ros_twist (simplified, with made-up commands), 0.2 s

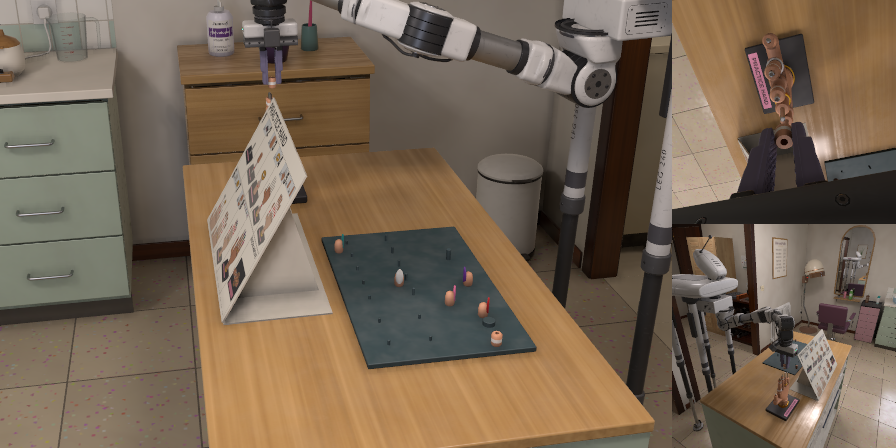R 812 -302 270, 0 1 -100, -99 16 0, 16. Base. Camera 1308 1527 825, -30 -85 -43, -94 33 0

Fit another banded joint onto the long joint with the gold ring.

twist: {linear: {x: -0.003, y: -0.012, z: -0.005}, angular: {x: 0.00, y: 0.00, z: 0.00}}
gripper: {position: 0.000}
cmd_vel: {linear: {x: 0.000, y: 0.000}, angular: {z: 0.00}}
